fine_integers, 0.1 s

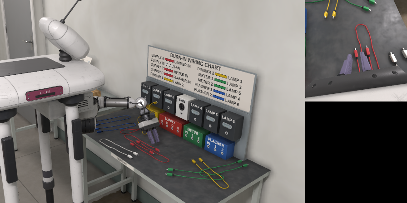R 666 -26 55, 0 -58 -81, -100 -1 1, 25. Camera -460 -1277 922, 62 70 -35, 76 -65 4
66645,-2582,5457,18746,-18518,5924,2461

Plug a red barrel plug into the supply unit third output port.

66800,-2839,4855,18767,-18511,5933,2461
